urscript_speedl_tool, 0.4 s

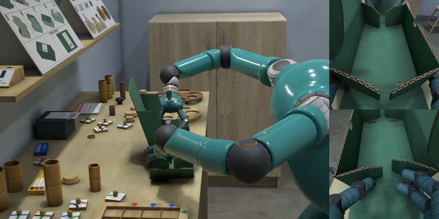R 7 596 1686, 0 71 -71, -100 1 0, 39, tips 0 -25 144, 12 36 146, -12 26 146. L 2 601 1477, 3 57 82, 100 1 -4, 126, tips 0 77 144, 12 -80 144, -12 -73 145. Base. Camera 635, -1 29 96, 100 3 0

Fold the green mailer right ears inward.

speedl(in_tool([0.027, 0.000, 0.027, 0.00, 0.00, 0.00]), a=5) # right
rq_move(172) # right
set_thumb([0.000, -0.011, 0.003]) # right
set_index([0.000, 0.003, 0.000]) # right
set_middle([0.000, 0.008, 0.001]) # right
speedl(in_tool([0.000, 0.000, 0.000, 0.00, 0.00, 0.00]), a=5) # left
rq_move(10) # left
set_thumb([0.000, 0.000, 0.000]) # left
set_index([0.000, 0.000, 0.000]) # left
set_middle([0.000, 0.000, 0.000]) # left
set_base([0.000, 0.000, 0.000])
